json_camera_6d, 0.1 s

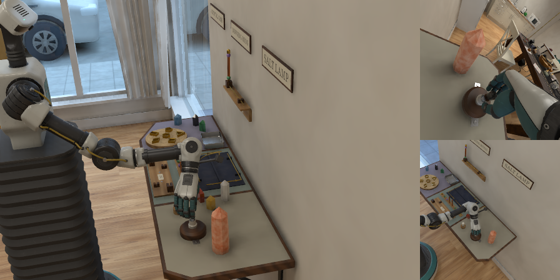R -60 251 1662, 5 89 45, -18 45 -88, 29, tips 15 25 124, 21 69 125, 4 69 125, -13 69 122, -27 71 110. Base. Camera 1049, -4 -89 -44
{"arm": {"position": [-0.060, 0.251, 1.662], "rotation": [0.982, 0.040, -0.186, -0.184, 0.447, -0.876], "gripper": 0.029, "thumb": [0.015, 0.025, 0.124], "index": [0.021, 0.069, 0.125], "middle": [0.004, 0.069, 0.125], "ring": [-0.013, 0.069, 0.122], "little": [-0.027, 0.071, 0.110]}, "base": [0.000, 0.000, 0.000]}

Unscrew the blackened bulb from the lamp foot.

{"arm": {"position": [-0.060, 0.250, 1.661], "rotation": [0.906, 0.153, -0.394, -0.421, 0.420, -0.804], "gripper": 0.018, "thumb": [0.015, 0.029, 0.124], "index": [0.021, 0.061, 0.125], "middle": [0.004, 0.063, 0.125], "ring": [-0.013, 0.063, 0.122], "little": [-0.027, 0.066, 0.110]}, "base": [0.000, 0.000, 0.000]}
